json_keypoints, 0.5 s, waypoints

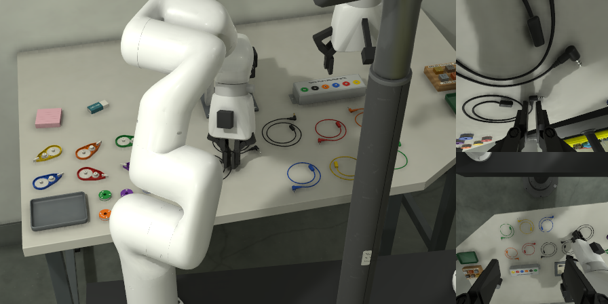R 378 -103 322, 0 0 -100, 0 100 0, 89. L 456 134 31, -41 6 -91, -41 -91 12, 11. Camera -845 284 1191, 75 -8 -66, -11 -99 -1
{"right": {"points": [377.6, -103.1, 441.6, 377.7, -157.6, 321.6, 377.7, -48.7, 321.6]}, "left": {"points": [504.7, 127.0, 140.0, 449.5, 119.8, 32.6, 462.1, 148.1, 28.7]}}

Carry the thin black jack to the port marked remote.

{"right": {"points": [377.5, -103.2, 441.6, 377.5, -157.7, 321.7, 377.6, -48.8, 321.6]}, "left": {"points": [504.3, 127.2, 136.6, 451.8, 124.9, 28.3, 459.9, 143.0, 25.8]}}
